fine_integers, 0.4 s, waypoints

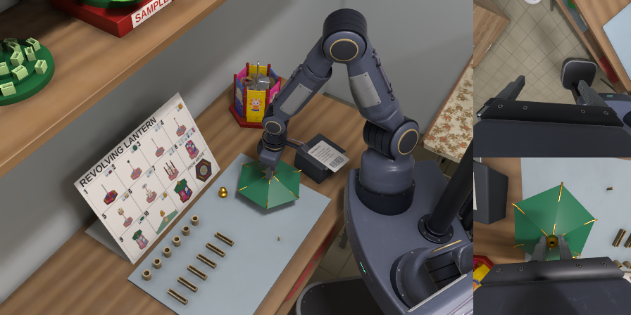R 346 -289 112, 0 1 -100, 52 85 1, 23. L 372 428 374, 0 0 -100, 0 -100 0, 110. Base. Camera 603 616 1257, -11 -64 -76, -99 15 1
34557,-28925,11241,8494,30231,104,2289,37217,42844,37376,31404,-1,-34,11000,0,0,0

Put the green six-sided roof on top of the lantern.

39063,-41511,21052,11830,29119,68,0,37272,42780,37387,31413,-2,-19,11000,1,-10,4
